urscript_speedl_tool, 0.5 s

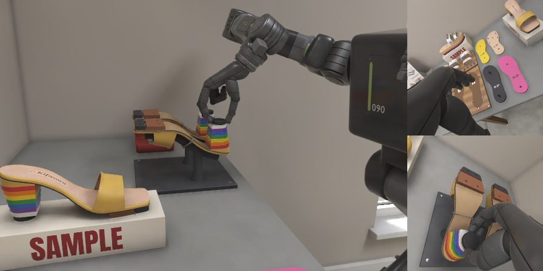R 38 178 809, -1 100 0, -99 -1 15, 28, tips 15 25 124, 24 68 126, 6 68 125, -10 41 57, -22 41 52. L 272 28 382, 0 100 0, 94 0 33, 96, tips 15 12 123, 21 -106 124, 4 -106 125, -13 -107 122, -28 -104 102. Base. Camera 343, 0 27 96, 100 -1 0

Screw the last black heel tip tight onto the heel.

speedl(in_tool([0.002, -0.003, -0.001, -0.01, -0.02, 0.98]), a=5) # right
rq_move(169) # right
set_thumb([-0.002, -0.028, 0.006]) # right
set_index([0.002, 0.018, 0.004]) # right
set_middle([-0.001, 0.016, 0.004]) # right
set_ring([0.000, 0.000, 0.000]) # right
set_little([-0.001, -0.001, 0.002]) # right
speedl(in_tool([-0.002, -0.002, 0.001, 0.00, 0.00, 0.00]), a=5) # left
rq_move(0) # left
set_thumb([0.000, 0.000, 0.000]) # left
set_index([0.000, 0.000, 0.000]) # left
set_middle([0.000, 0.000, 0.000]) # left
set_ring([0.000, 0.000, 0.000]) # left
set_little([0.000, 0.000, 0.000]) # left
set_base([0.000, 0.000, 0.000])
